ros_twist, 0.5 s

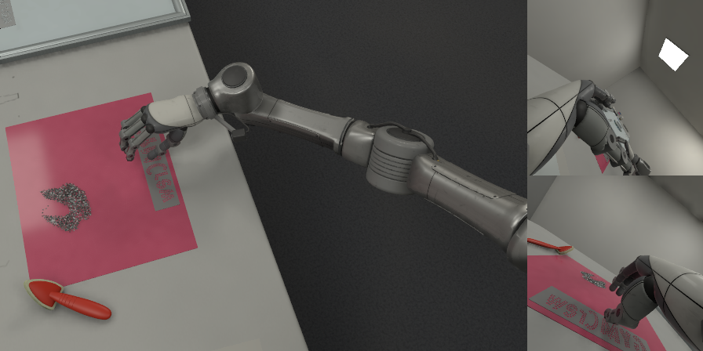R 849 -262 783, 39 47 -79, 56 56 61, 34, tips 15 26 134, 25 76 135, 6 76 135, -11 77 131. L 525 173 961, 27 -95 16, -95 -29 -10, 104, tips 9 10 133, 25 -112 135, 7 -113 135, -11 -113 131. Camera 363 243 1871, 20 -45 -87, -89 -45 3

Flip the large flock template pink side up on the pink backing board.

right_twist: {linear: {x: 0.001, y: 0.000, z: -0.023}, angular: {x: 0.00, y: 0.00, z: 0.00}}
right_gripper: {position: 0.034}
right_thumb: {thumb_x: 0.000, thumb_y: 0.000, thumb_z: 0.000}
right_index: {index_x: 0.000, index_y: 0.000, index_z: 0.000}
right_middle: {middle_x: 0.000, middle_y: 0.000, middle_z: 0.000}
right_ring: {ring_x: 0.000, ring_y: 0.000, ring_z: 0.000}
left_twist: {linear: {x: 0.000, y: 0.000, z: 0.000}, angular: {x: 0.00, y: 0.00, z: 0.00}}
left_gripper: {position: 0.104}
left_thumb: {thumb_x: 0.000, thumb_y: 0.000, thumb_z: 0.000}
left_index: {index_x: 0.000, index_y: 0.000, index_z: 0.000}
left_middle: {middle_x: 0.000, middle_y: 0.000, middle_z: 0.000}
left_ring: {ring_x: 0.000, ring_y: 0.000, ring_z: 0.000}
